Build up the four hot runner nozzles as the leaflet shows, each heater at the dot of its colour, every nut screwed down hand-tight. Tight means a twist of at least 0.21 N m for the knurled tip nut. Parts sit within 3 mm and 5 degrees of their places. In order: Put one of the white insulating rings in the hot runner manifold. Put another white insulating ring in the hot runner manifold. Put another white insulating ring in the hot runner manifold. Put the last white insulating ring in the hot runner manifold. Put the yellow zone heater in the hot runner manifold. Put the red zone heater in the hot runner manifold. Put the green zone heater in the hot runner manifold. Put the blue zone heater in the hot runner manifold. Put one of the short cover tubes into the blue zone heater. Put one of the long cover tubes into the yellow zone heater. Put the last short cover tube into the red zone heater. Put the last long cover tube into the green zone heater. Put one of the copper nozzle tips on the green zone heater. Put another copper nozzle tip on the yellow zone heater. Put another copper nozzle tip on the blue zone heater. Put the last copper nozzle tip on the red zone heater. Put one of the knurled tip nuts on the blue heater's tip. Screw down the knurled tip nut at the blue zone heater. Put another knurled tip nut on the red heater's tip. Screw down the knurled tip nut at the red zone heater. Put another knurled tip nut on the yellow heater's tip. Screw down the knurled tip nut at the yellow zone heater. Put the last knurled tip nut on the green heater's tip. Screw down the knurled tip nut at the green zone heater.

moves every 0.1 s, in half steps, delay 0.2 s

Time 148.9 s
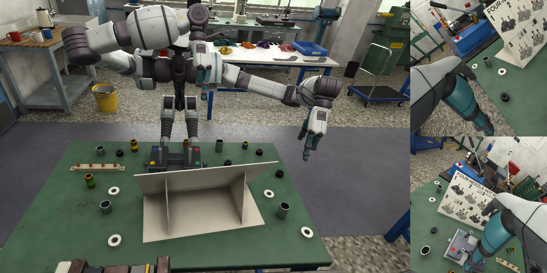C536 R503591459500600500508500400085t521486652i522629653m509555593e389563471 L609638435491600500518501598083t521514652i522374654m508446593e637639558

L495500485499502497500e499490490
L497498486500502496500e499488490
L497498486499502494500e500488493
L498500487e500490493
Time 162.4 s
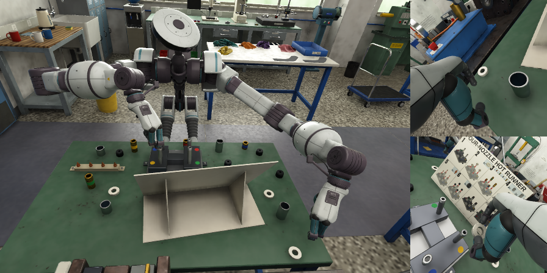C536 R460636426500600499556499417019t524530634i525584635m509555582e337606485 L601667363499600500543501590030t524477635i524407637m508446593e599639493

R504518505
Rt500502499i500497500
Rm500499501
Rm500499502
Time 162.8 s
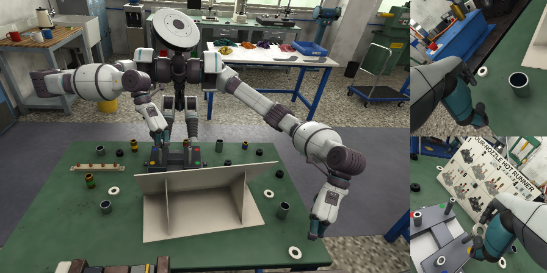C536 R464640430500600499557499418019t524530634i525584635m509555582e339607483 L601667363499600500543501590030t524477635i524407637m508446593e599639493

Rm500499503 L498500499
R502504501505500503500 L488500488498496499500t500500499i500501499
R503508499509498505500 L476500474499492497500
R503512499510498506500 L459500452501488498500i500500499
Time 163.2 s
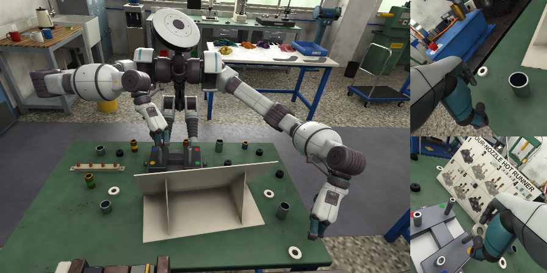C536 R464640430500600499557499418019t524530634i525585636m509554584e338607483 L601667363499600499543501590030t524477635i524407637m508446593e599639493

R501516498509500505500e509492494 L447498437500484500500
R500518500 L439496434498482499500
R500522500 L447496441499484497500
R501536503 L461498457499488497500
